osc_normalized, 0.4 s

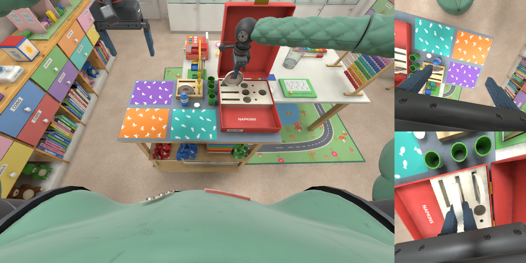R 755 -191 921, 0 0 -100, 100 -1 0, 12. L 578 202 1162, 0 0 -100, 0 100 0, 110. Base. Head 0 60. Camera 129 0 1450, 49 0 -87, 0 -100 0

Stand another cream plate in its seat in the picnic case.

[0.002, -0.008, -0.230, 0.000, 0.000, 0.000, 0.84, 0.004, 0.004, -0.003, 0.000, 0.000, 0.000, -1.00, 0.000, 0.000, 0.000, 0.000, 0.000]
